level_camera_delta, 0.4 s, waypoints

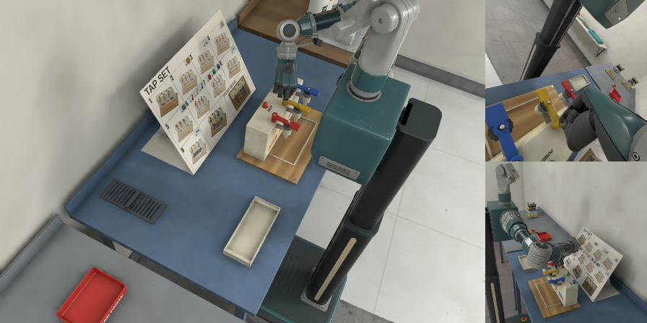R 223 1035 1050, -1 100 -1, 5 -1 -100, 0, tips 21 44 80, 18 44 123, 6 43 75, -10 40 67, -22 39 60. Base. Camera 2042, 5 80 59, 100 -7 0

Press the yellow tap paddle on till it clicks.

R502504506501500499500t500500500i499510503m500500500r500500500l500500500 B500500500
